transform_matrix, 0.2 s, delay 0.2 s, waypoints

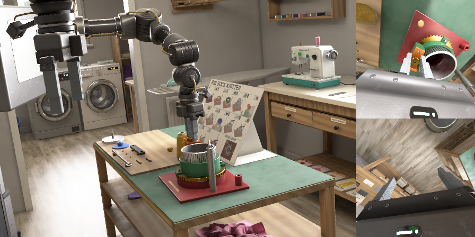R 396 -494 427, 0 0 -100, 0 100 0, 110. L 559 231 146, 0 0 -100, 57 -82 0, 22. Base. Camera 676 -1294 557, -10 97 -22, 99 8 -10
right matrix: -1.000 0.000 0.000 0.396 0.000 1.000 0.000 -0.494 0.000 0.000 -1.000 0.427; gripper: 0.110
left matrix: 0.823 0.568 -0.002 0.559 0.568 -0.823 0.002 0.231 -0.001 -0.003 -1.000 0.146; gripper: 0.022
base: 0.000 0.000 0.000

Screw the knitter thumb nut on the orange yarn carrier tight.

left matrix: 0.971 -0.239 0.000 0.559 -0.239 -0.971 0.004 0.226 -0.001 -0.003 -1.000 0.145; gripper: 0.032
